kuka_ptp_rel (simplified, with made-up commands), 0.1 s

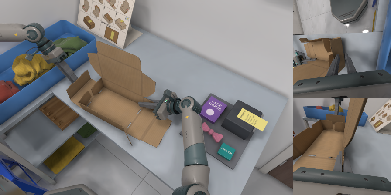R joints 59 37 -58 77 -61 68 -68, 677 -98 19, -5 87 -49, 100 4 -4, 3. L joints 104 57 -109 105 -62 60 -140, 585 231 81, 2 -51 -86, -3 86 -51, 24. Torso joints 566. Base. Camera 230 -439 828, 49 34 -81, 54 -84 -3

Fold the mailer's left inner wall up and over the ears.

R: GRIP(0.0)
L: PTP_REL {A1 -1.54, A2 0.18, A3 1.12, A4 -0.02, A5 1.72, A6 -1.69, A7 -1.44}
L: GRIP(48.5)
